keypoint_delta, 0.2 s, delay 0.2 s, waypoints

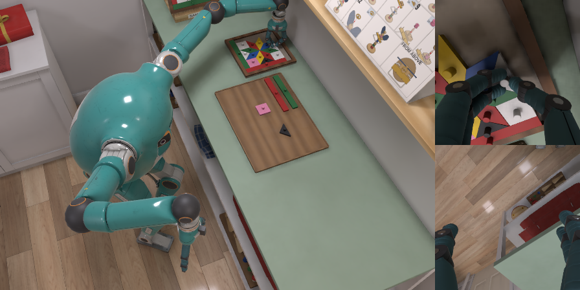R -92 1196 472, 0 100 0, 26 0 96, 126, tips 0 -75 146, 12 74 147, -12 74 147. L 256 1409 1557, 0 100 0, 99 0 -17, 2, tips 0 10 145, 12 -9 146, -12 -9 146. Base. Camera 1443, -1 82 57, 100 1 0

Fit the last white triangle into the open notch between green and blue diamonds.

L500500499512500501488500504t500506500i500494500m500494500 B500500500
